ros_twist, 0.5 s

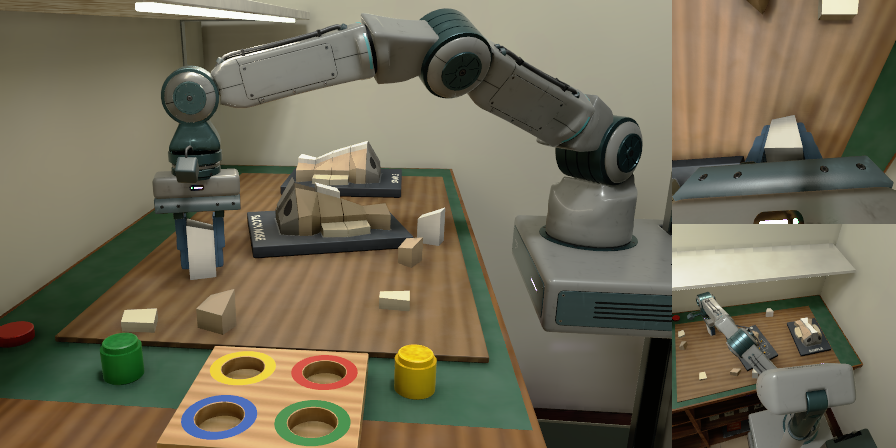R 662 332 34, 1 0 -100, 95 32 1, 35. Base. Camera 372 1103 334, 13 -95 -30, -99 -13 0

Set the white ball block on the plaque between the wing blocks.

twist: {linear: {x: -0.012, y: -0.001, z: 0.022}, angular: {x: 0.00, y: 0.00, z: 0.11}}
gripper: {position: 0.025}
cmd_vel: {linear: {x: 0.000, y: 0.000}, angular: {z: 0.000}}
